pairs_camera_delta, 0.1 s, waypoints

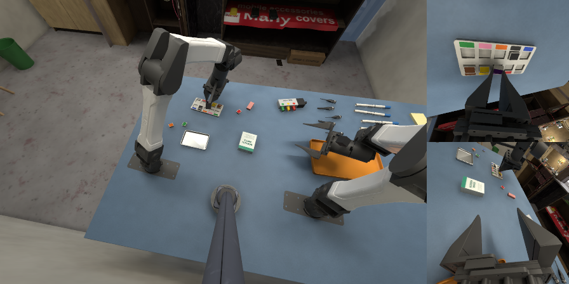R 315 -24 596, -76 -33 57, 26 -94 -21, 75. L -20 -186 772, -18 27 94, -89 -45 -5, 18. Camera 1426, 0 -47 -88

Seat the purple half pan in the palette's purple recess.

R: position x=+0 y=+0 z=+0 | L: position x=+4 y=-2 z=+1 rotation rx=+0.1 ry=+0.3 rz=+0.1 grip=-1
